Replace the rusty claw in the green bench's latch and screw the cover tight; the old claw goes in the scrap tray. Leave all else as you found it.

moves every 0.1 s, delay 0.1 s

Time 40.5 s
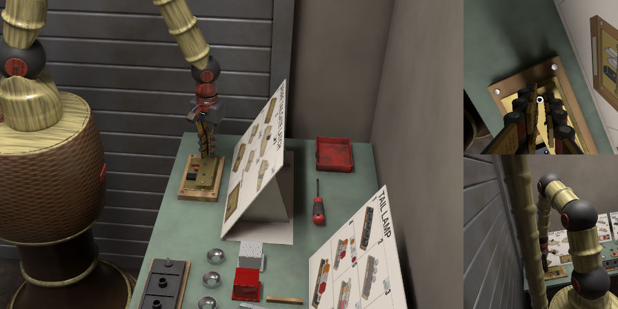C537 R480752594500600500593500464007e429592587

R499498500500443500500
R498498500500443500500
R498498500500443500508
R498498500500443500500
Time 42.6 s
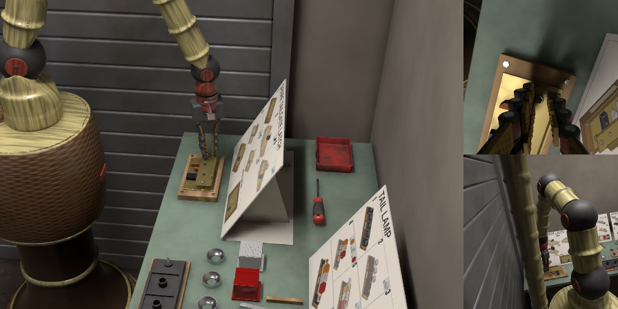C537 R480752594501600500600499503016e429591587

R499499498500557500500
R499499499500557500500
R499498499501557500500
R499499499501557500500
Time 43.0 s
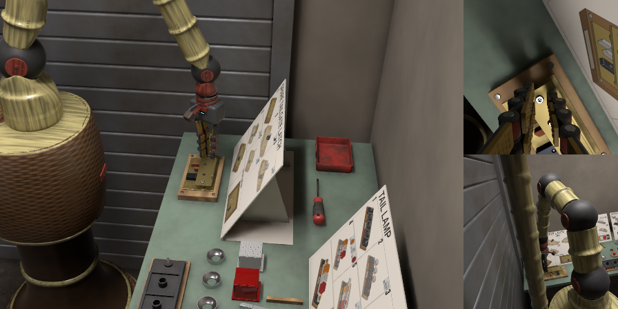C537 R480752594500600500569500428016e429592587

R499499499500557500500
R498499499500557500500
R498498499501557500500
R498498499501557500500
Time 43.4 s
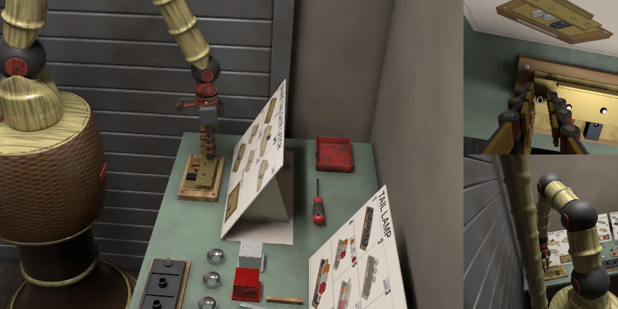C537 R480753594500600500503500400016e429592587

R499499499500557500492
R499499500500557500500
R499499500501553500500
R499498500501533499500
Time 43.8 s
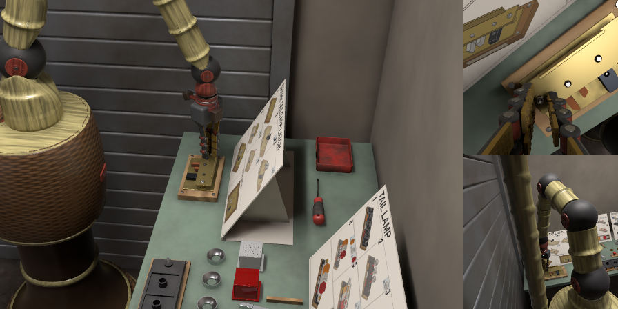C537 R480753594500600500428500431016e429592587

R499498499500509500500
R499498499500479500500
R500498499500456500500
R500498499500445499500
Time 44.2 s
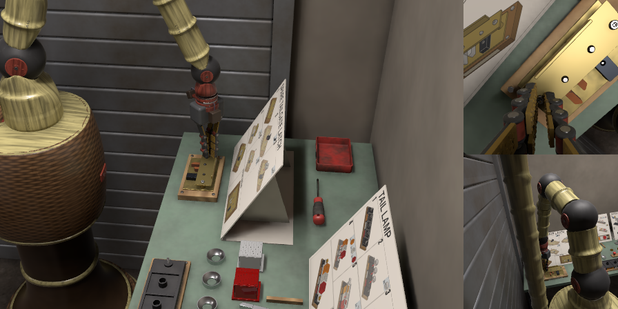C537 R480753594500600500437500422008e429592587

R500498499500443500497
R500498499499443500500
R500498499499443500500
R500498500500443499500
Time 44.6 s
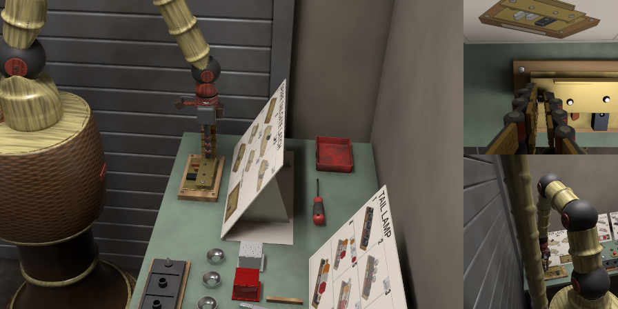C537 R480753594500600500516500401007e429592587

R500498500500443500500
R500498500500443500500
R499498500500443500500
R499498500500443499500
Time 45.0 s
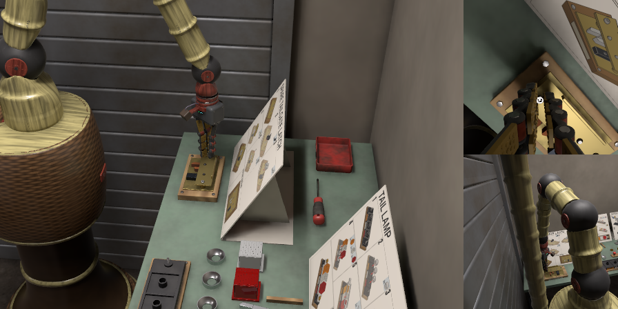C537 R480753594500600500584500445007e429592587

R499498500500443500500
R499498500500443500500
R499498500500443500500
R499497500500443499500
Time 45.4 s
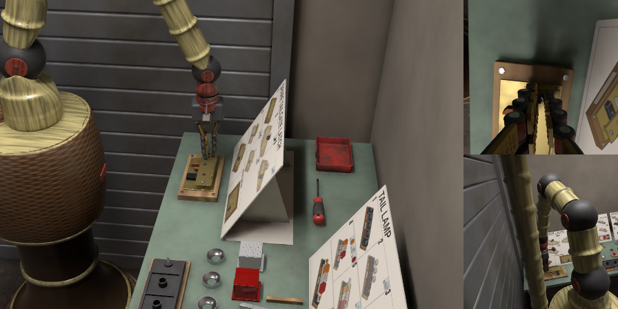C537 R480753594500600500599500516007e429592587

R499497500500443500500
R499497500500443500500
R498498499500447500500
R499498499500466499500
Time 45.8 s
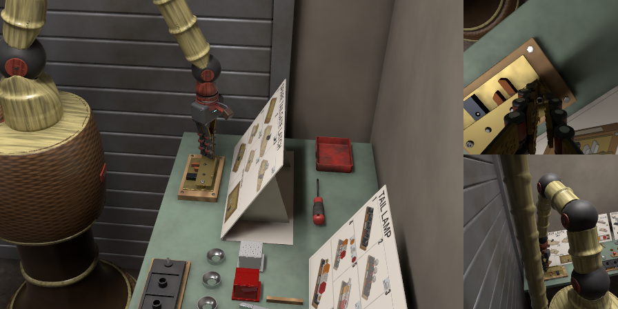C537 R480752594500600500555500584007e429592587

R499498499500487500500
R499498499500498500500
hold
hold
R499499499
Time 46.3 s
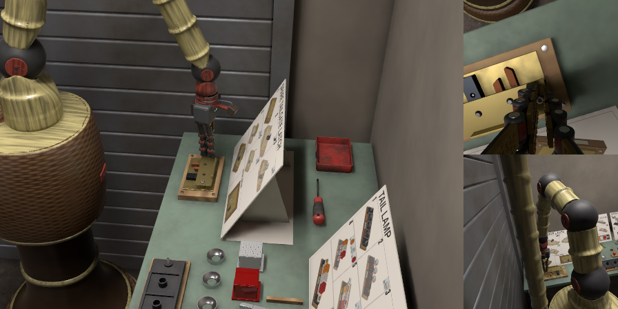C537 R480752594500600500537500593007e428592587

R499500499500500500509
hold
hold
hold
hold
